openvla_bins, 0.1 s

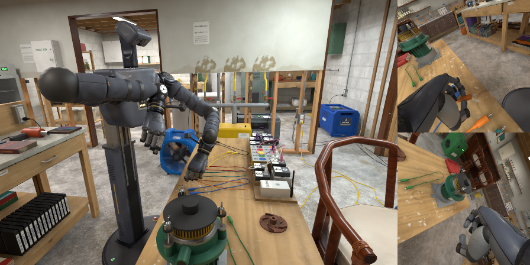R -157 70 741, -29 94 17, 34 27 -90, 7, tips 18 31 107, 18 64 108, 7 43 74, -10 40 66, -21 39 60. L -41 220 1003, -23 90 37, 31 -29 90, 0, tips 17 -35 106, 22 -56 108, 6 -44 63, -10 -41 57, -22 -41 51. Base. Camera 532, -3 -95 -30

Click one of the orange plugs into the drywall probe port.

128 128 128 128 128 128 20 128 128 128 128 128 128 128 128 128 128 128 128 128 128 128 137 106 119 124 121 123 0 128 128 128 128 128 128 128 128 128 128 128 128 128 128 128 128 128 128
